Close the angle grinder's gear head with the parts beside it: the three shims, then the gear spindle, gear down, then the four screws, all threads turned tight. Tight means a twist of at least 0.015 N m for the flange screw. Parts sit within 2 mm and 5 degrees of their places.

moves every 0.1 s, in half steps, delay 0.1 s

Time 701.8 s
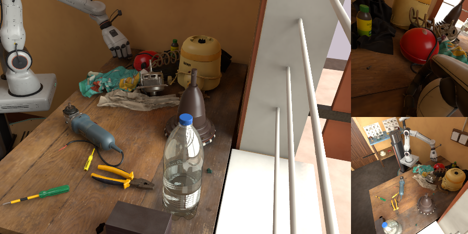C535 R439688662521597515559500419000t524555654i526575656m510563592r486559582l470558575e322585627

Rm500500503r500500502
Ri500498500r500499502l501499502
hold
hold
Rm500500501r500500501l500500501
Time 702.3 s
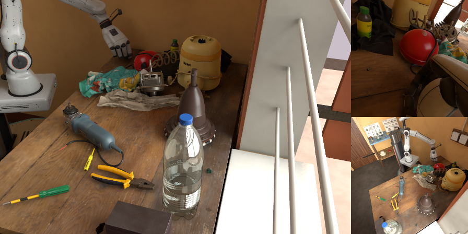C535 R439687661521597515559500419000t524555654i526575657m509563595r486559585l470557577e322585627

hold
hold
R498494500
R498490500
R499488498
R500490498
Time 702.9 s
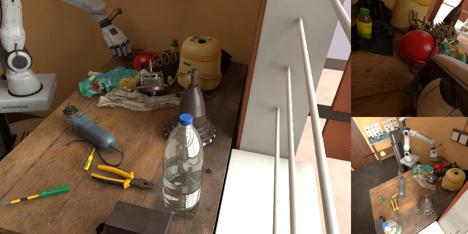C535 R439686661521597515559500419000t524555654i526575657m510563596r486559586l469557578e321585627

hold
hold
hold
R499508498502500499500
R499514498
R499512498
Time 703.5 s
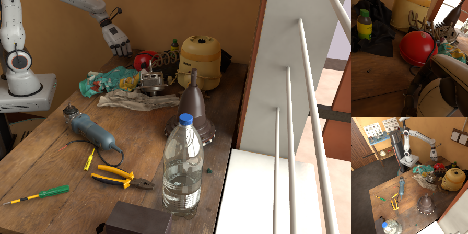C535 R439686661521597516559500419000t524555654i526575657m510563596r486559586l469557578e321585627

hold
hold
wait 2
R500500500
R500502500
R498504500
